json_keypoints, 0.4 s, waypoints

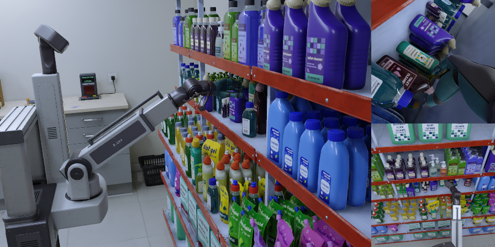R 764 -45 501, 90 -40 -17, 41 91 -1, 61, tips 15 10 122, 21 84 123, 4 88 123, -12 87 120, -28 90 104. Base. Camera 167 -1565 832, 21 94 -27, 97 -23 -4
{"arm": {"points": [656.5, 3.0, 522.1, 748.0, -82.3, 501.9, 780.9, -8.0, 500.9], "thumb": [15.2, 9.6, 122.1], "index": [21.1, 83.6, 123.3], "middle": [4.4, 88.2, 123.1], "ring": [-12.4, 86.9, 119.5], "little": [-28.1, 90.3, 103.8]}, "base": [0.0, 0.0, 0.000]}

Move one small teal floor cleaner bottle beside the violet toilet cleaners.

{"arm": {"points": [652.2, -30.4, 519.3, 744.9, -111.9, 496.1, 774.8, -44.2, 495.9], "thumb": [15.3, 15.4, 122.4], "index": [21.1, 82.6, 123.3], "middle": [4.4, 83.2, 123.1], "ring": [-12.5, 84.2, 119.5], "little": [-28.0, 86.2, 105.3]}, "base": [0.2, 0.1, 0.000]}
